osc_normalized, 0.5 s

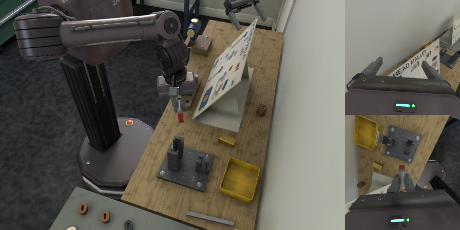R 495 -95 221, 12 3 -99, -78 -61 -11, 16. L 516 362 311, 80 -40 -45, -47 -88 -4, 110. Base. Camera 821 -603 878, -38 54 -75, 82 57 0

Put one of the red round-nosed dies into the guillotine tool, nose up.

[0.183, -0.360, -0.119, -0.019, 0.153, -0.496, 0.88, 0.000, 0.000, 0.000, 0.000, 0.000, 0.000, -1.00, 0.000, 0.000, 0.000]
